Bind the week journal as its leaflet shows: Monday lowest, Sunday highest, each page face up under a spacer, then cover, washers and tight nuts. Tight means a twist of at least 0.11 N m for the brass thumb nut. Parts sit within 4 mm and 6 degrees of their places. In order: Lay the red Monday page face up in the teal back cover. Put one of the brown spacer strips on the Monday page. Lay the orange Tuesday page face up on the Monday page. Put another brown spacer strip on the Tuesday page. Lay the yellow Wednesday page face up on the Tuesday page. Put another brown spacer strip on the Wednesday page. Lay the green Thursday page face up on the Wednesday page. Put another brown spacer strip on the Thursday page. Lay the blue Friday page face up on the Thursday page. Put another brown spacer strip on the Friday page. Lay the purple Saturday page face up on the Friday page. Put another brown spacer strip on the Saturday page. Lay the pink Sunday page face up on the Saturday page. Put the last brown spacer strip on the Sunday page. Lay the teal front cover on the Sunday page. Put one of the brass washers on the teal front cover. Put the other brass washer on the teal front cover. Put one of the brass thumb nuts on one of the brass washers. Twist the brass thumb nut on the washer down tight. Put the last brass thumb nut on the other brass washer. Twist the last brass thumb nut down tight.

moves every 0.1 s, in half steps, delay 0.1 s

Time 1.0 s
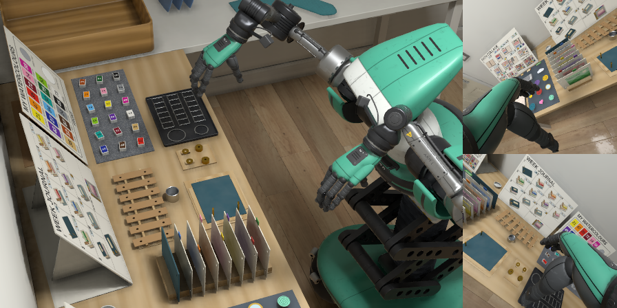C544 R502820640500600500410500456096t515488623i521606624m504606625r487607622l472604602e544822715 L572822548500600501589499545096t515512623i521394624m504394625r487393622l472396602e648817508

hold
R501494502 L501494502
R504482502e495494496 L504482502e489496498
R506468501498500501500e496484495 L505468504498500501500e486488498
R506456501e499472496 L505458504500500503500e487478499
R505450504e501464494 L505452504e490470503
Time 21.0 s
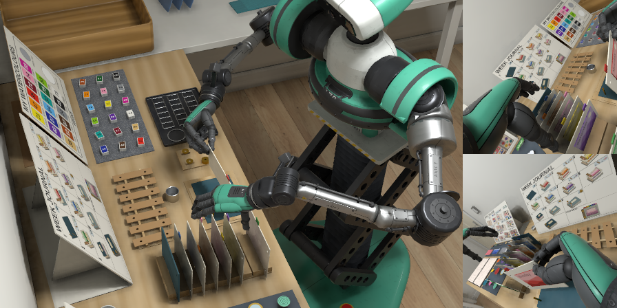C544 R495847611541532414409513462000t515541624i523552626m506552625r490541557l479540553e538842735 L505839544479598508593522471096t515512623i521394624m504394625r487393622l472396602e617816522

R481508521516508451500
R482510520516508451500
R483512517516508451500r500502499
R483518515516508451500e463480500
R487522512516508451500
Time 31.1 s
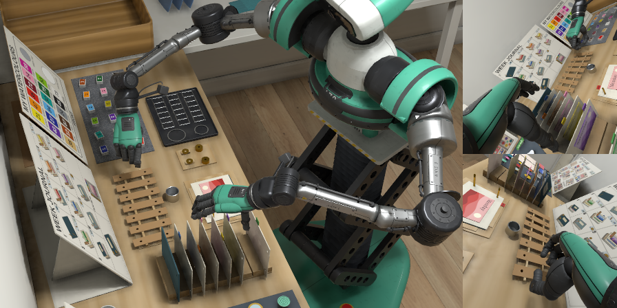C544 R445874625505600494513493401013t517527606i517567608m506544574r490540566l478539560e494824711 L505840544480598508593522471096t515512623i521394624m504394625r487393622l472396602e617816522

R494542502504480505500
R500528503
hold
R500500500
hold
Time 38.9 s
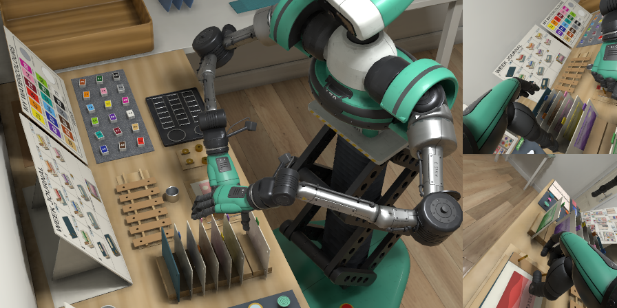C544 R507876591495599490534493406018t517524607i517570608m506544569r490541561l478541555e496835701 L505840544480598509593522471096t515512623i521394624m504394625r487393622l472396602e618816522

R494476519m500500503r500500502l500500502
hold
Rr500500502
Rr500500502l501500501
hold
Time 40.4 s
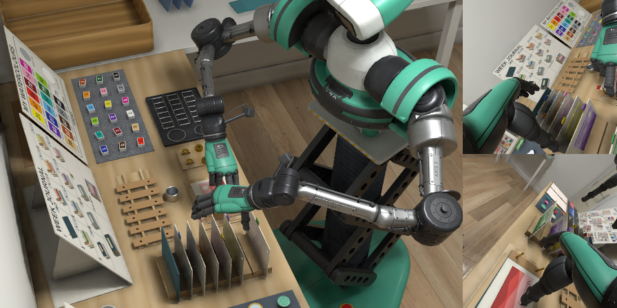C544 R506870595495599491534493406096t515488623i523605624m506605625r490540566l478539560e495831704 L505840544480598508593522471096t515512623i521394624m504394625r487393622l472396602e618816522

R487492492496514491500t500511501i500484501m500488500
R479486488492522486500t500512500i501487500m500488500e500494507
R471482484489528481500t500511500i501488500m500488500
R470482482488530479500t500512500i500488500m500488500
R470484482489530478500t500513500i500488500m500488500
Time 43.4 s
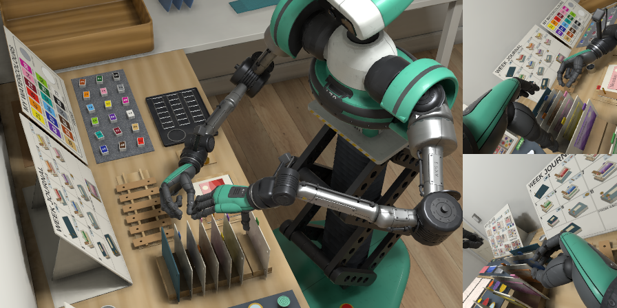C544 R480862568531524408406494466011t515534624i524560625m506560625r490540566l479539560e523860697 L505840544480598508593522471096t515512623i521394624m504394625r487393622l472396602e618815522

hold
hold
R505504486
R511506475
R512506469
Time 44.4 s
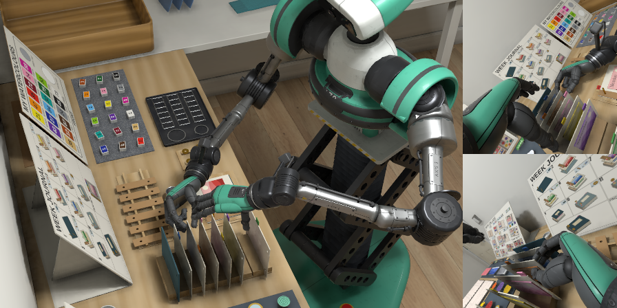C544 R482865560531522407406495468011t515534624i524560625m506560625r490540566l479539560e528864688 L505840544480598508593522471096t515512623i521394624m504394625r487393622l472396602e618815522

hold
hold
hold
Rt500504500i500496500m500495500
R497498500
Rt500504500i500496500m500495500
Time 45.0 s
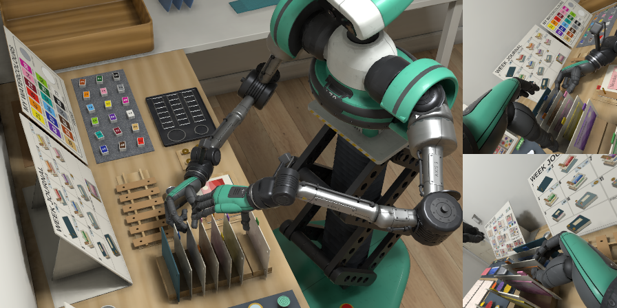C544 R483865560531522407406495468007t515535624i524558625m506558625r490540566l479539560e529864688 L505840544480598508593522471096t515512623i521394624m504394625r487393622l472396602e618815522

R497500500t500504500i500495500m500495500
Rt500504500m500497500
R498496501t500504500i500495500m500500499
R497478510t500503499i499498499m500497498
R492458523t501510496i499495498m499493497r500500498l500500498
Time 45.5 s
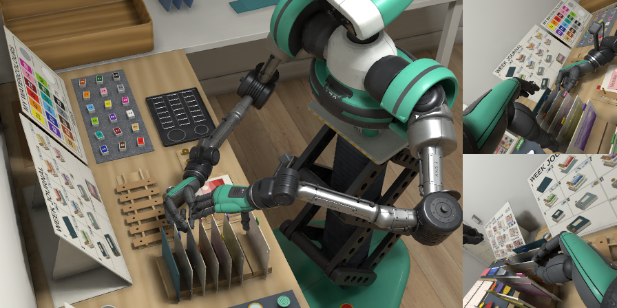C544 R482864560531522407406495468000t515539625i524554626m506554625r490540566l479539560e528864688 L505840544480598508593522471096t515512623i521394624m504394625r487393622l472396602e618815522

R484442546507500503500t502517493i498492496m499490496r500500497e485488538
R478438565512500503500t503519492i498491496l501500497e474480553
R473444579512500503500t503519492m500491496r500500497l501501497
R469454587510500503500r500500497
R469470594i498491496l501500498
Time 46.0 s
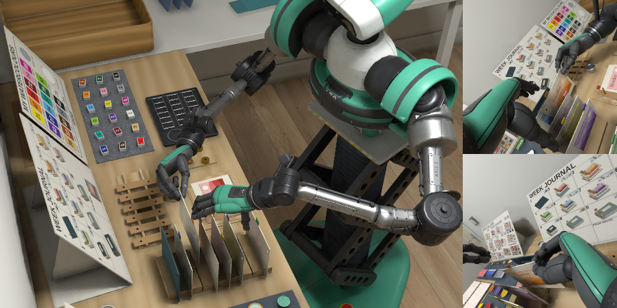C544 R477850576529530409405495468000t515541624i524553625m507552625r490540562l479540556e524860699 L505840544480598509593522471096t515512623i521394624m504394625r487393622l472396602e618816522

R469482597504498499500r500500497l500500498
R472490597504500492500
R480494591505502484500r500501497l500500498
R495500568509504469500
R509506543513504456500r500501498l500501498e496460535
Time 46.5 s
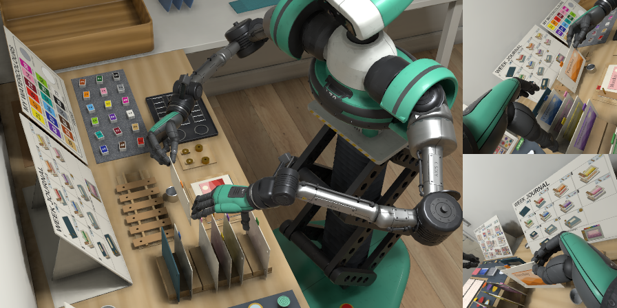C544 R470847600531533411405505469000t516541624i524552625m507552625r490541559l479540553e520844723 L505840544479598509593522471096t515512623i521394624m504394625r487393622l472396602e618816522

R515508531514504451500
R515508531515506449500
R515510531515506449500r500501499l500501499
R517512530516506451500
R519520526516504451500
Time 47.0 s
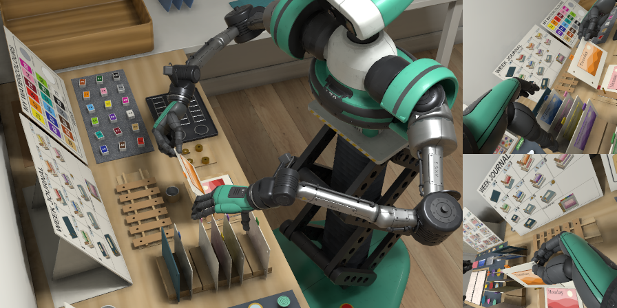C544 R475849609540528413416550478000t516541624i524552625m507552625r490542557l478541551e519836730 L505840544480598509593522471096t515512623i521394624m504394625r487393622l472396602e618815522

R520526520515504449500r499501499
R522534516514506451500
R521538515515506452500
R522542514515506449500
R521542512515504449500
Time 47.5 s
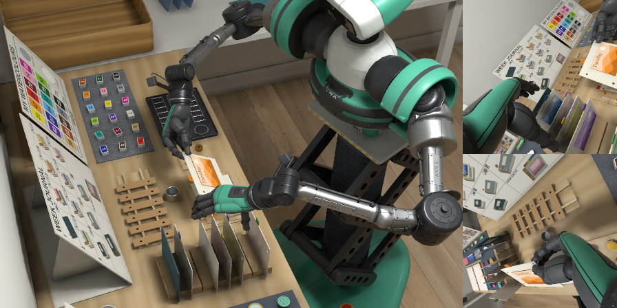C544 R480857614547520414447584491000t516541624i524552625m507552625r490543556l478542551e517833731 L505840544480598508593522471096t515512623i521394624m504394625r487393622l472396602e618815522

R520542510514504455500
R517542507512504459500
R514542505510504463500
R511540505509504469500
R508534504508502474500
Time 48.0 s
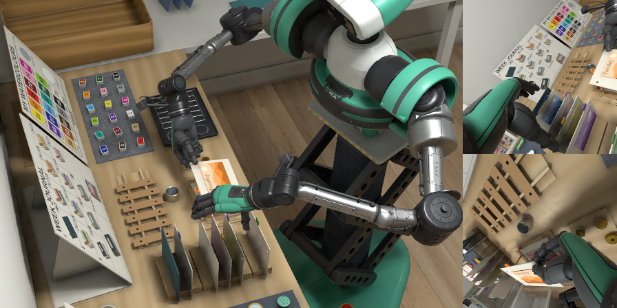C544 R485869617549511414484599504000t516541624i524552625m507552625r490543556l478542551e515836728 L505840544480598508593522471096t515512623i521394624m504394625r487393622l472396602e618815522

R507528503508502480500
R504516499505500489500
R502504499502500496500
hold
hold
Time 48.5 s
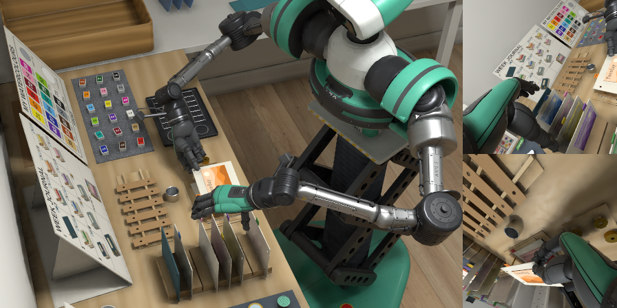C544 R486874617549509413497600509000t516541624i524552625m507552625r490543556l478542551e515838725 L505840544480598508593522471096t515512623i521394624m504394625r487393622l472396602e618815522

R497506502500496500500
R495512504500492503500
R496516501
R497514500500498500500
hold
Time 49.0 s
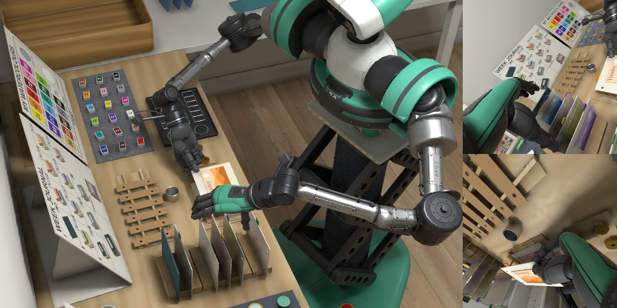C544 R485876617552509415495600508000t516541624i524552625m507552625r490543556l478542551e514839723 L505840544480598508593522471096t515512623i521394624m504394625r487393622l472396602e618815522

hold
Rt503519492i497492497m498491495
hold
hold
R500500500504500502500
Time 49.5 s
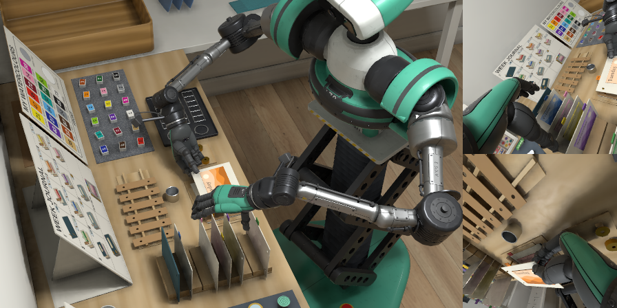C544 R485877617552509415496600508000t516541624i523553625m507552625r490543556l478542551e514840723 L505840544480598508593522471096t515512623i521394624m504394625r487393622l472396602e618815522

R502500499507500503500
R502500499510500503500
R500500497510500503500
R500500497510498503500
R500498497510498503500
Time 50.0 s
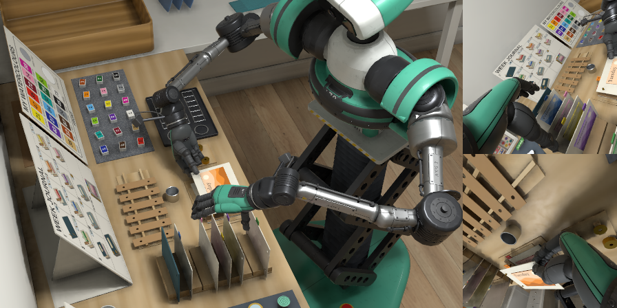C544 R485877617552517416493599515000t515541624i523553625m506552625r490543556l478542551e513838723 L505840544480598508593522471096t515512623i521394624m504394625r487393622l472396602e618815522

R502498496510500503500
R503500498510500503500
R502500496510500503500
R502500496510500503500
hold
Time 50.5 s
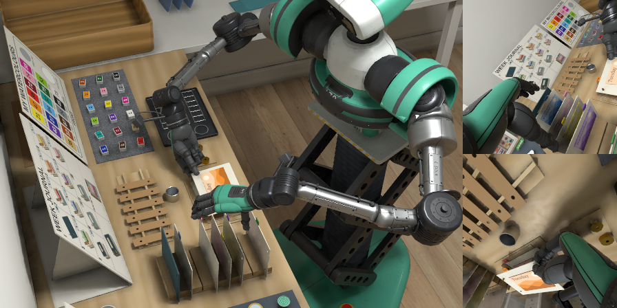C544 R485878617552526418490597524000t515541624i523553625m506552625r490543556l478542551e510837721 L505840544480598508593522471096t515512623i521394624m504394625r487393622l472396602e618815522

hold
hold
R502498499503500500500t502509497i499495498m499495498
R500498497504500502500t500499500i500499500m500499500
R500498497506500501500i500501500m500501500
R502498499506500501500t500499500i500502500m500502500
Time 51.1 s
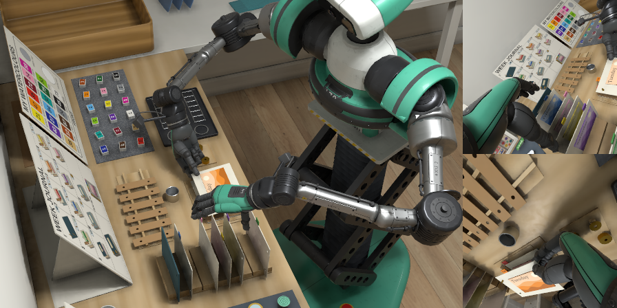C544 R485878617551529419489596527000t515540624i523553625m506553626r490543556l478542551e509837721 L505840544480598508593522471096t515512623i521394624m504394625r487393622l472396602e618815522

R501500502510500503500t500499500i500503500m500502500
R498502504512500503500t500498500i500503500m500502499
R497504507514500505500t500494500i500506500m500506499r500500503l501498502
R499506506516500505500r500499504l501498503
R500506503519498506500r500498507l501498506
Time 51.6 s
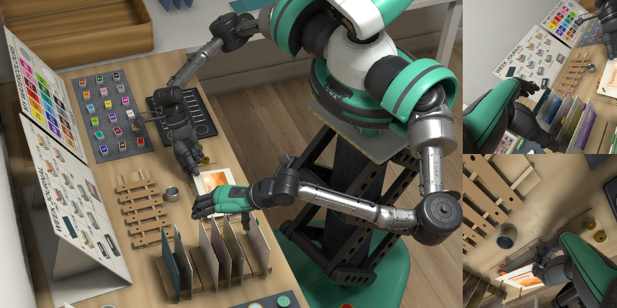C544 R485879617550537422487593536005t515537624i523557625m506557625r490543556l478541551e508836720 L505840544480598508593522471096t515512623i521394624m504394625r487393622l472396602e618815522

R500504503519498506500
R498504504519500506500r500501503l500499503
R499504506520500508500r500500502l500500502
R499500508522500506500r500500502l500500502
R494490509523500508500
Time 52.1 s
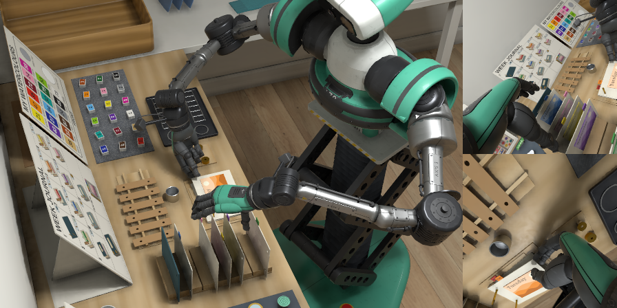C544 R484881619548554430482584552013t515533624i523561626m506561625r490541563l478539558e504836716 L505840544480598508593522471096t515512623i521394624m504394625r487393622l472396602e618815522

R480466510524500510500
R469444508525498507500r500499501
R467442506521500505500
R475454503516500505500e473480473
R486474501e482484486
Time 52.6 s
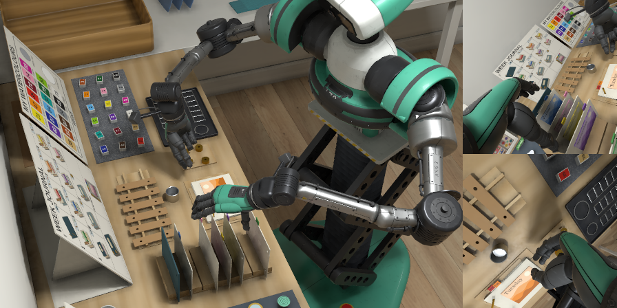C544 R478872622543570443477569568013t515533624i523561625m506561625r490540566l478539559e498833708 L505840544480598508593522471096t515512623i521394624m504394625r487393622l472396602e618815522

Re492492496
hold
hold
hold
Rt499495502i500506502m500496498
Rt499482503i498521503m499486486
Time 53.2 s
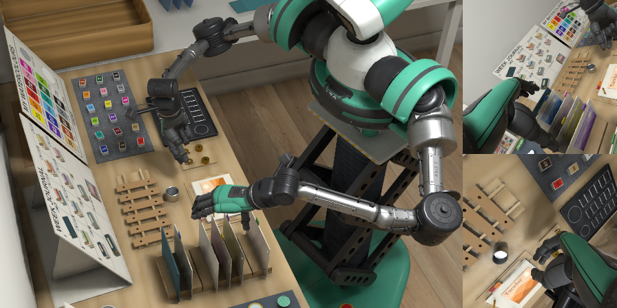C544 R477869622542573446475567570013t515533624i523561625m506561625r490540566l478539559e496831707 L505839544479598508593522471096t515512623i521394624m504394625r487393622l472396602e618816522

Rt500468502i495534501m499480467
Rt501464498i496536497m500487457
Rt501471496i495524495m501497466
Ri495512496m501502482
hold
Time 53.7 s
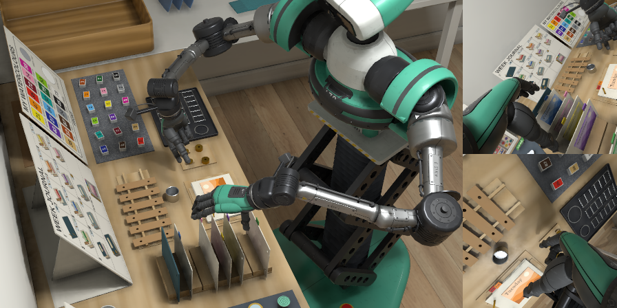C544 R477869622542573446475567570062t515495625i519602625m506542581r490540566l478539559e496831707 L505840544480598508593522471096t515512623i521394624m504394625r487393622l472396602e618816522

Ri498503499m500500498
R500498500501498502500t500502501i500497501
R496496498500486510500t500508501i500490501e492482503
R489492495495472521500t500511501i500488501
R481488494492460530500t500513501i500488498
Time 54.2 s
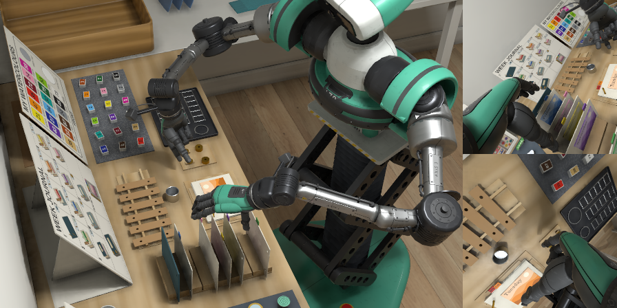C544 R476869622543574448471566569067t515490624i515600625m506544575r490540566l478539559e495830707 L505840544480598508593522471096t515512623i521394624m504394625r487393622l472396602e618816522

R478488494493450537500i500489490
R475486493492444543500t500505499i501487483
R478486494490442544500t500501497i501489485
R478488494490444544500t500505493i501490491
R478486494490444544500t500510486i501490498
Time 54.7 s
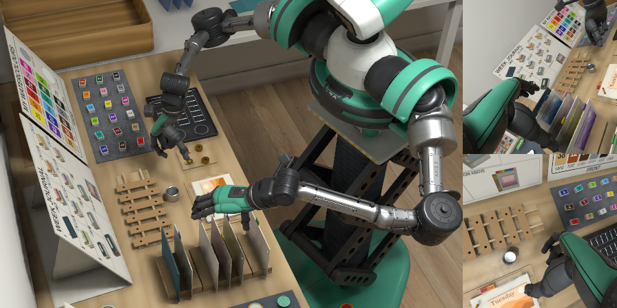C544 R470866621536585461423551540042t515504624i516578610m506544575r490540566l478539559e495825711 L505840544480598509593522471096t515512623i521394624m504394625r487393622l472396602e618816522

R478488494492442543500t501511484i501495500
R478490494490442541500t501510488i501495500
R476492495491440539500t501510494
R478496496491438536500t501510498
R476502495493436532500t500500499i500497499m500500499
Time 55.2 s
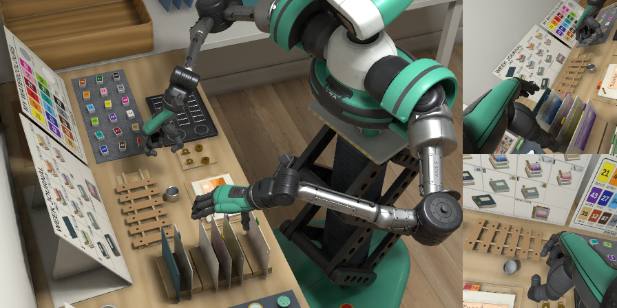C544 R463864619520593470402517487022t516519607i517568608m506544575r490540566l478539559e498818721 L505840544480598509593522471096t515512623i521394624m504394625r487393622l472396602e618816522

R476508495496434528500t500501499i501494498m500500497r500500498l501500499
R475512493498434524500i499500500m501500500r500500501l501500500
R475516493500432520500t500502500i499502501m500500501r500500501
R474518494503430518500t500503500i499503501r500500501l500500501
R475520493505430516500i500497499m500500499r500500499l500500499
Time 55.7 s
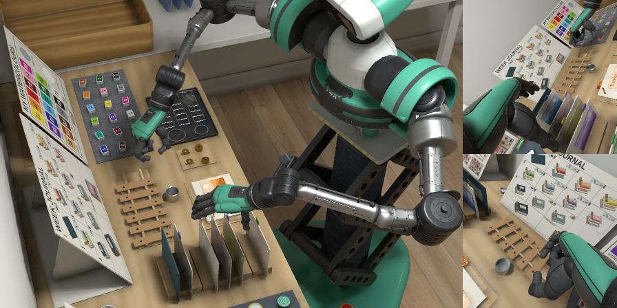C544 R457866618512597478428494431016t517523606i517566607m507543574r490540566l479539559e499814724 L505840544479598508593522471096t515512623i521394624m504394625r487393622l472396602e618816522

R477520492505430516500i500501500m499500500r500501500l500500501
R477520492505430516500t500502500i500498500m499500500l501500500
R478520494505428516500t501501500i500502500m500500501r500500501l500500501
R478522494505428516500i500501500
R478522494505430516500
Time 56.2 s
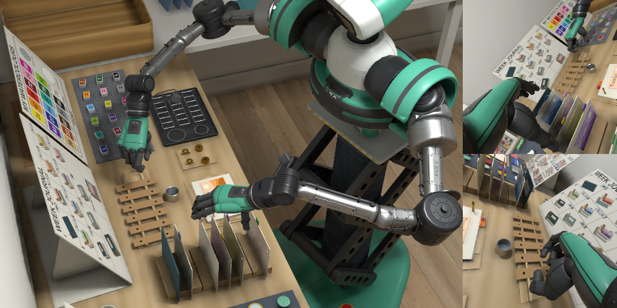C544 R450872617507599490486491401013t517526606i517566608m506543574r490541566l479539559e495822714 L505840544480598508593522471096t515512623i521394624m504394625r487393622l472396602e618815522

R481524494505436516500
R489532495504458512500
R496540498502480506500
R498528501
hold
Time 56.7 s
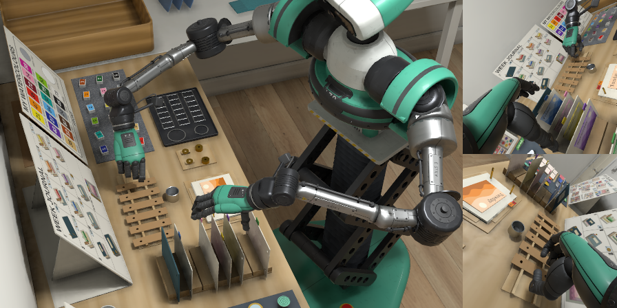C544 R446880616500600495532496405014t518527606i517567607m506543574r490540567l478539560e492828700 L505840543480598508593522471096t515512623i521394624m504394625r487393622l472396602e618815522

hold
hold
R500516500
R500534500500502500500
R502534499
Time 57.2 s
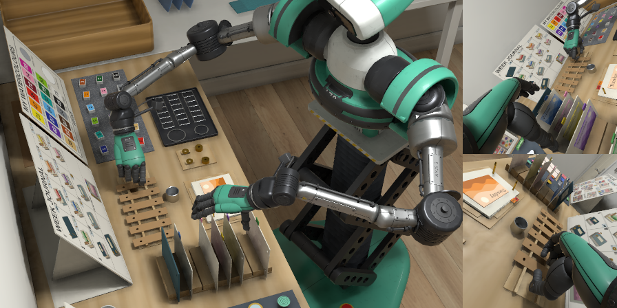C544 R445883616499600495532496405014t518527606i517567607m506543574r490540567l478539560e492829699 L505840544479598508593522471096t515512623i521394624m504394625r487393622l472396602e618815522

R502524499
R500512500
hold
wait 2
Rt500505500i500495500
hold
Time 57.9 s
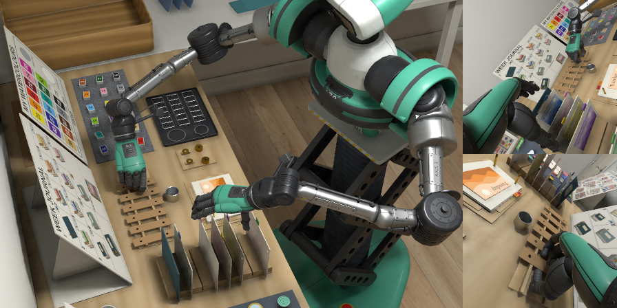C544 R445888616499600495531496405014t518527606i517567607m506543574r490540567l478539560e493831698 L505840544480598508593522471096t515512623i521394624m504394625r487393622l472396602e618816522

hold
Rt500499500i500499500
Rt500500499i501497499m500500499r500500498l501500499
Rt500502499i501496498m500500497r500500497l501500497
hold
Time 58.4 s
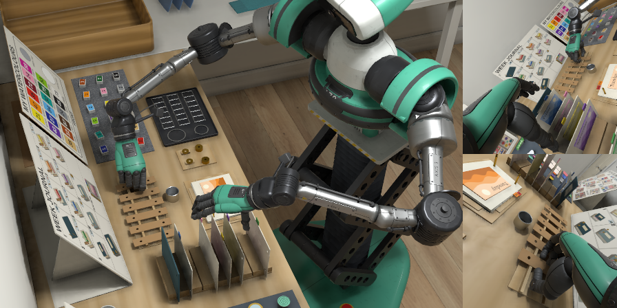C544 R445888616499600495531496405010t517529606i518564608m506543574r490540566l479539560e493831698 L505840544480598508593522471096t515512623i521394624m504394625r487393622l472396602e618816522

Rt500504499i500496499m500500497r500500497l501500497
R502490499m500500497r500500497l500500497
R504472499m500500497e494484509
R519452492m500500497r500500497l500500498
R543442481
